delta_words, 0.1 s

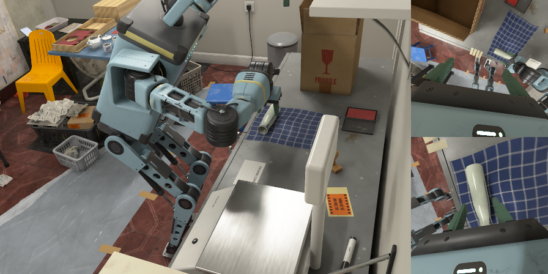R 137 858 1291, 12 96 26, 90 0 -43, 58. L 243 502 1484, 0 100 0, -24 0 -97, 110. Base. Camera 921, -7 59 80, 99 12 0

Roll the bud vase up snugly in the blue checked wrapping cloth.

R left 4 up 9 near 3 tipnear 3 ccw 1 tipleft 2 L right 0 B500500500
